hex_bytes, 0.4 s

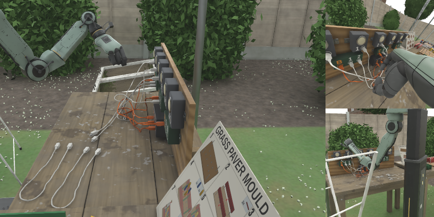R -194 379 1445, 29 95 13, 60 -7 -80, 15, tips 22 32 129, 23 81 130, 8 53 90, -13 48 80. Base. Camera 613, 1 38 92, 100 -3 0

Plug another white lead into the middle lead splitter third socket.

4919F47FD68860A572DD4800800800800800800800800800800800800800800800
